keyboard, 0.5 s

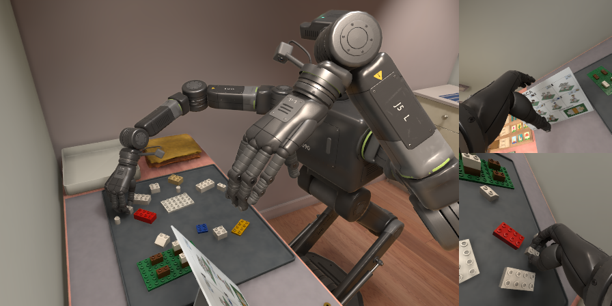R -314 630 767, 0 100 0, -31 0 -95, 10, tips 15 34 124, 23 60 125, 6 60 125, -10 40 63, -21 40 57. L 61 260 381, 0 100 0, 84 0 54, 96, tips 15 12 123, 21 -106 124, 4 -106 125, -13 -107 122, -28 -104 102. Base. Camera 656, 1 48 88, 100 -2 0

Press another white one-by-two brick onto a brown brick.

R> d6 r23 s8 q4 x10 index 0 -2 -1 middle 0 -1 -1 ring 0 0 -4 little 0 0 -3
